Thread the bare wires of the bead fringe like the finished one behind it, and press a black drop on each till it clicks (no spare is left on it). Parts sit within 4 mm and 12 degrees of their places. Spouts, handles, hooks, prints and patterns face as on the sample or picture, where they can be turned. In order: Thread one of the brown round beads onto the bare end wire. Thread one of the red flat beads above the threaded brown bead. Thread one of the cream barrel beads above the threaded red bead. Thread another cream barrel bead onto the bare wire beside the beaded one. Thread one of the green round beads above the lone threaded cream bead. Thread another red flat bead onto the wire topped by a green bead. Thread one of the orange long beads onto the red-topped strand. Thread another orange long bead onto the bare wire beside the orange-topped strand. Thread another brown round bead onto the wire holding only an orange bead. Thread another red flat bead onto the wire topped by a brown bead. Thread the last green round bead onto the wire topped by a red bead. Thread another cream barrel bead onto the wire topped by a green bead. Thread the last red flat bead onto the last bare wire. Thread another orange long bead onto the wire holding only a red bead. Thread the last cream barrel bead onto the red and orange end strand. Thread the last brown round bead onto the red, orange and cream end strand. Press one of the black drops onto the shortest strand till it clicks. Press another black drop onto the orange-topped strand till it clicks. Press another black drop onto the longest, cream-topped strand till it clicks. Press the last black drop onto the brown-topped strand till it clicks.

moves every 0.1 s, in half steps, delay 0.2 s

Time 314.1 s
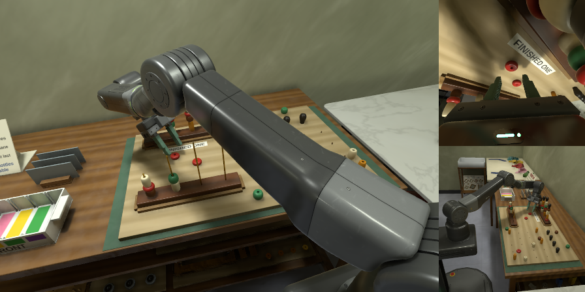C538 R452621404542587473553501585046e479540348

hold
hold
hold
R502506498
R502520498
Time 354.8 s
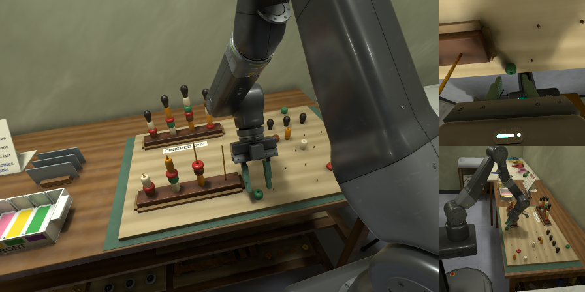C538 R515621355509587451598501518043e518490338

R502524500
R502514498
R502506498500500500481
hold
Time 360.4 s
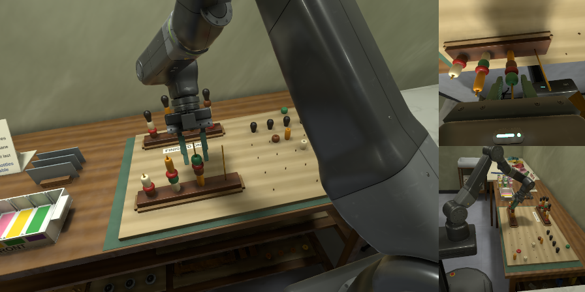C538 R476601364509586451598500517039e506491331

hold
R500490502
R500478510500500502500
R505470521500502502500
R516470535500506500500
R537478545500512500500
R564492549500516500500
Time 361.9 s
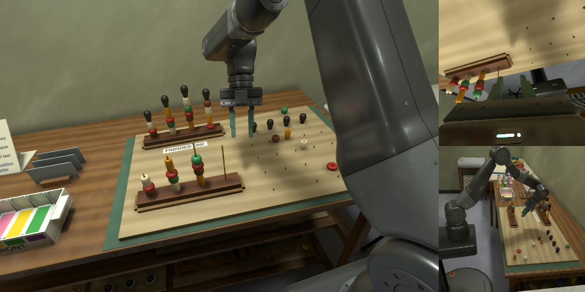C538 R509600385495586450600501492036e526491343

R594520534500516498500
R594522534502516500500
R594524536502516500500
R594526534500516500500
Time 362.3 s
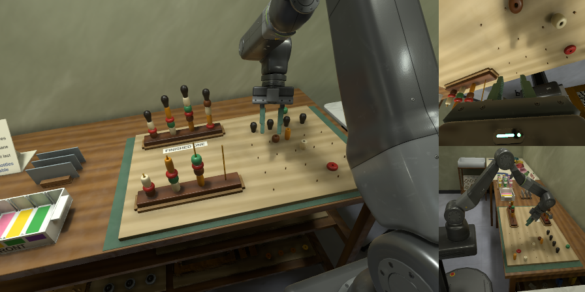C538 R530604393489586451598501479036e537494351

R585534532500516500500
R574542526502514498500
R549544518502510498500
R522536507
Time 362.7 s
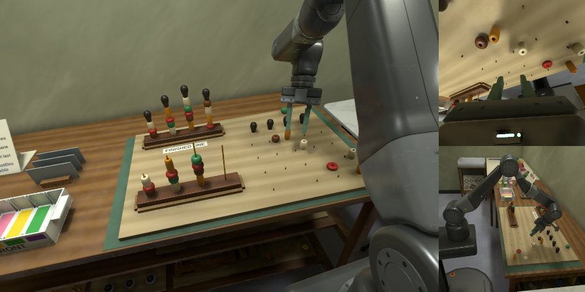C538 R550611401482586453594501467036e549500358

R506522501
R500508498
hold
hold
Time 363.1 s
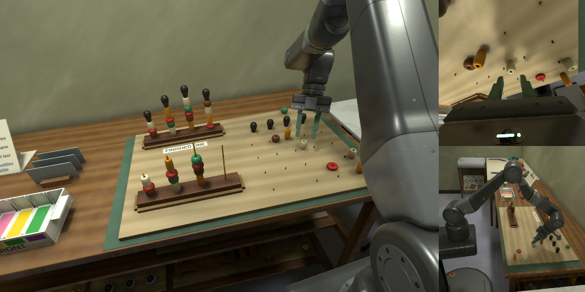C538 R557618404481587454593500463036e553505363

hold
R500508498
R497524497
R497534497
R498534498
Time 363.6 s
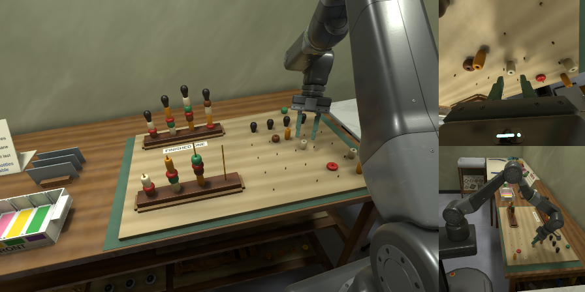C538 R557619404481587454593500463036e553506363

R500528498
R500518498
R500508498500500500483
R500502498
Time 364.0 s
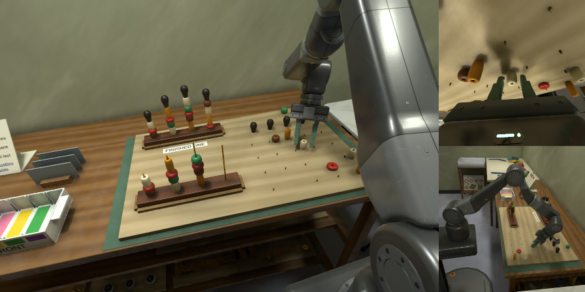C538 R557627403481587454593500463036e553510366

hold
hold
hold
hold
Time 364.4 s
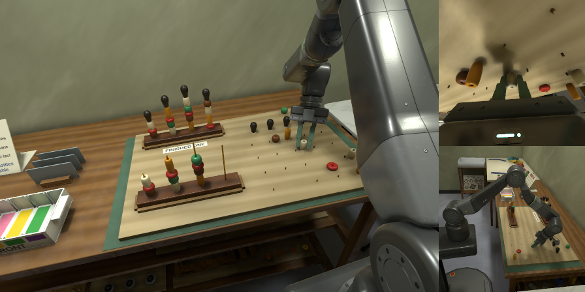C538 R557628403481587454593500463022e553511367

R500498498500500500496
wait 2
R500486498
R495470497
R477450489500496500500
R454440478500490500500
R436440469500486500500
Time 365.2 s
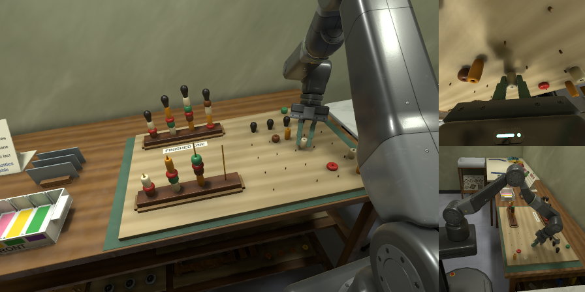C538 R557625403481587454593500463022e553509366

R422448464500486500500
R417454461500484500500
R415456460500484500500
R415458460498484500500
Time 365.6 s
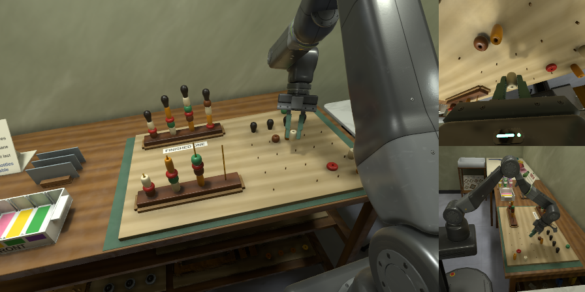C538 R544613398486587452596500471022e545499357

R415460460498484500500
R414460462500482502500
R416460462500482502500
R416460462500484500500
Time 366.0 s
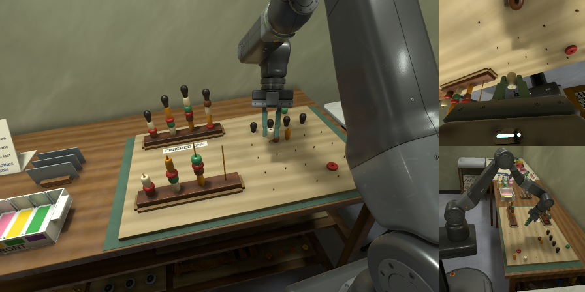C538 R525604390492587451599500484022e534492348

R416462462500484500500
R415462460498484500500
R416462462498484500500
R416460462500484502500
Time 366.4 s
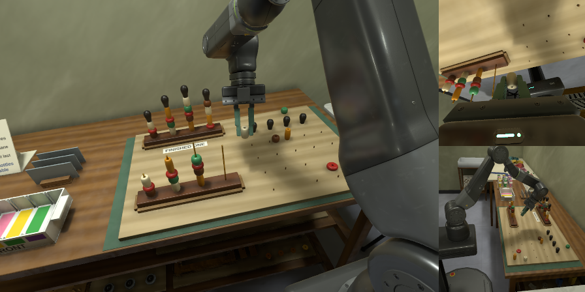C538 R506596382499587450600500497022e524488339

R417460461500484502500
R424464464500484500500
R431468468498486500500
R452476476498490502500
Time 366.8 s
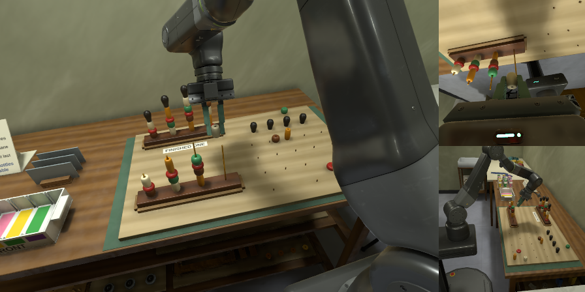C538 R487587373505587450600500510022e516485331

R472486486
R488492494500498500500
hold
hold
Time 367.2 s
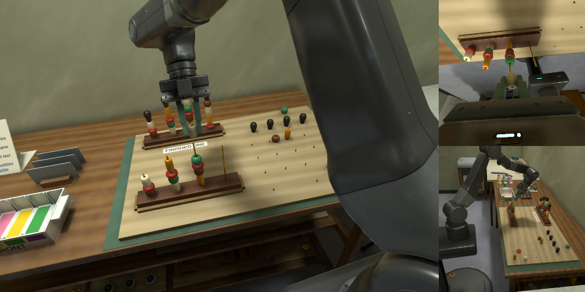C538 R476582368508587451598501517022e512485327

hold
hold
R505500487
R507502476
R507504476
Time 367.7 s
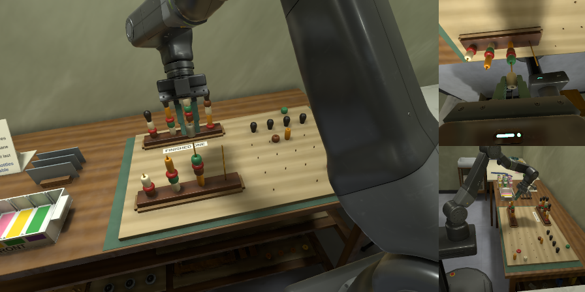C538 R475582368509586450598500518022e511486327

R505506485
R502508491
R501510496
R502520498
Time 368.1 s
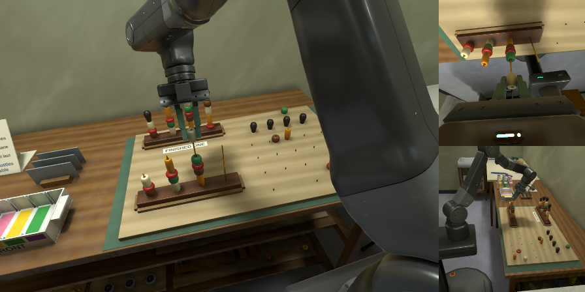C538 R476583364509586451598500518022e512484325

R504528499
R504538499
R502542500
R502532498
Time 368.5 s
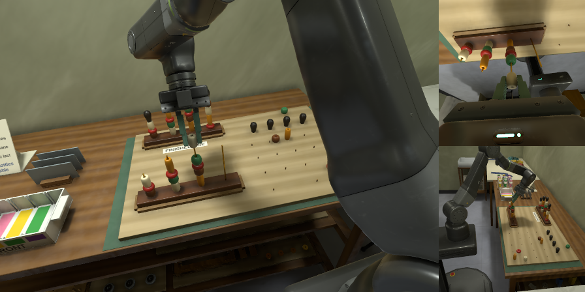C538 R476588364509586450598500518022e511485326

R502518498502500502512
hold
hold
R502498500500500500500
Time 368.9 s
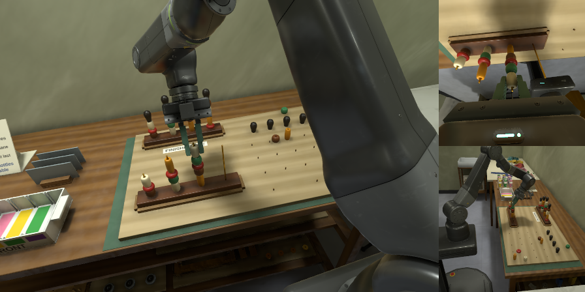C538 R476595364509587451598500518022e509488328

hold
hold
hold
hold
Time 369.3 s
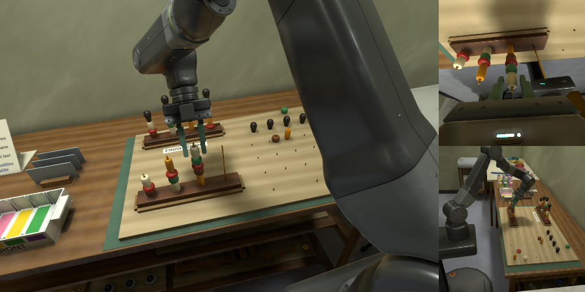C538 R476595364509587451598500518034e508488328

R501492504500500500512
R500478510
R505468521500502500500
R513462532500504500500
R535472535500504498500
R562488531500504500500
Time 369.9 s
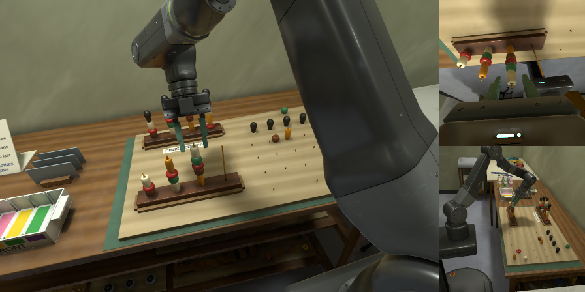C538 R476591367508587451598500517046e509487329

R585506524500504500500
R598516517500504500500
R603524512
R604528507
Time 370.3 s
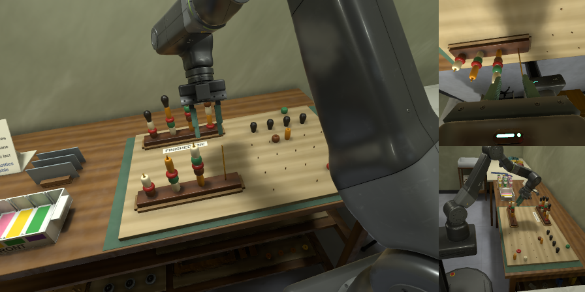C538 R488588374507587450599500514046e516486331

R604530505500500500500
R601530504
R601530504
R603532503
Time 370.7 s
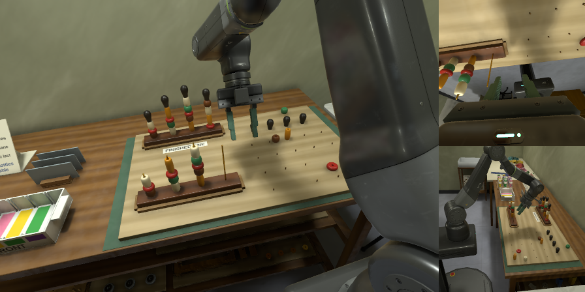C538 R510595376506586450599500513046e525485335

R603532503502502498500
R601532504
R601532504
R601534504500500500500
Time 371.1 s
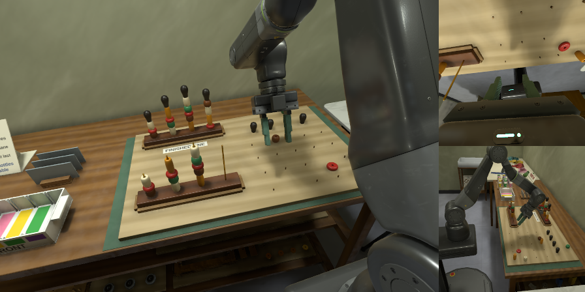C538 R533602377506586450599500512046e534486340

R599536502
R599538502
R591544502
R577552503
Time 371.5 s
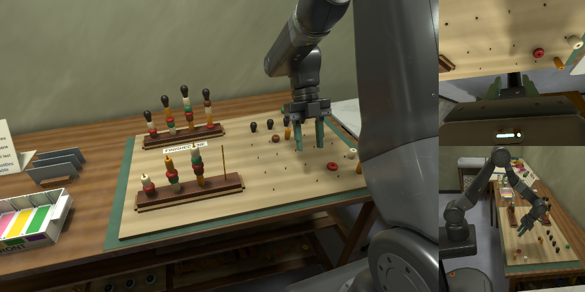C538 R555609378505586450599501511046e544489346

R554550502
R525538501502502500500
R505522497
R499508496
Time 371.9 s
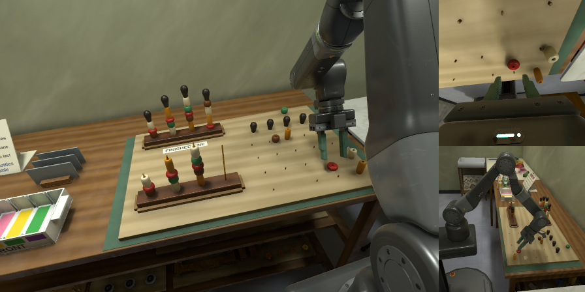C538 R572620378505586450599501511046e553495354

hold
hold
R498506498
R498520498
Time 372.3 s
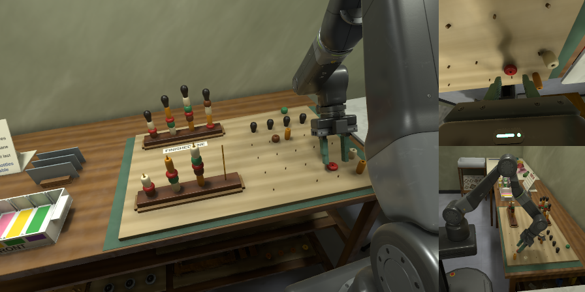C538 R572623378505587450599500510046e554497356

R498526498
R498522498
R498512498500500500482
R500504498
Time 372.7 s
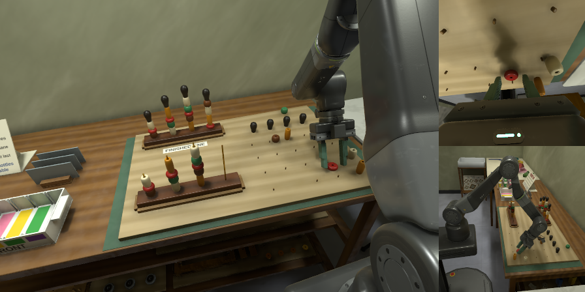C538 R572628378505587450599500510046e554499358

hold
hold
hold
hold
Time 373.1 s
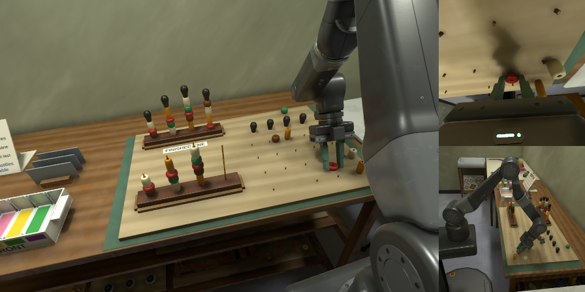C538 R572629378505587450599500510031e554500359

R500498498500498500496
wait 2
R498484498
R493468497
R476452495
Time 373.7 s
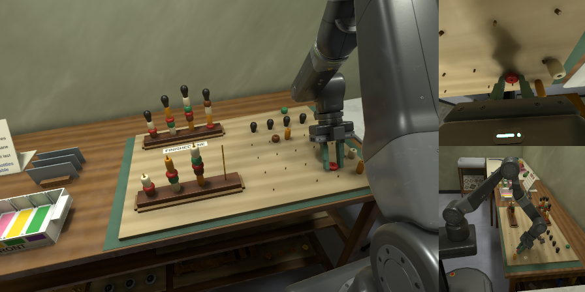C538 R572629378505587450599500511031e553500359

R454442494
R429442495
R415450495
R408456494
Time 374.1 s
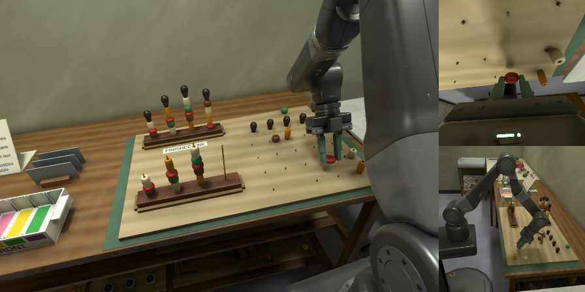C538 R567619378506587450599500511031e550494353

R406458492500502500500
R406460492
R406460494
R406462492
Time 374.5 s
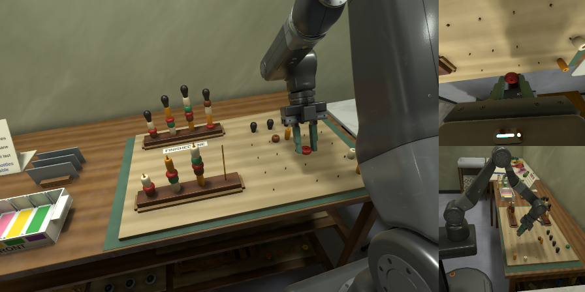C538 R547609377506587451599500511031e540488345

R406462492
R406462492
R406462494
R406464492
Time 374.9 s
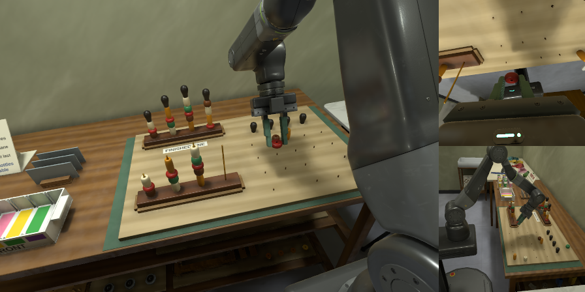C538 R527601376506587451599499511031e531485339

R408464490
R413468489
R424474488
R446482490
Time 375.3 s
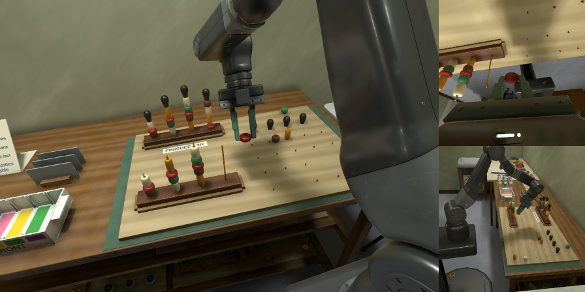C538 R506593375506587451599499511031e523484334

R468488493
R487494495
hold
hold
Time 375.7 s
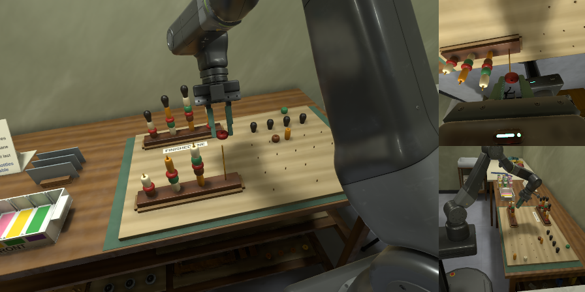C538 R493589373506587450599500511031e518485331

hold
hold
R505500485
R506502470
R505502468
